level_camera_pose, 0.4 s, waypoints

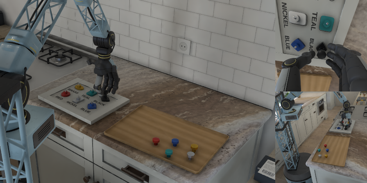R -141 928 1736, 0 100 -1, 53 1 85, 37, tips 0 -31 176, 30 29 178, 0 29 178, -30 29 178. Camera 1913, 1 47 88, 100 -2 0
R465732684500600499553501585037t500500500i500500500m500500500r500500500

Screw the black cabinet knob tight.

R465732684500600499468501595038
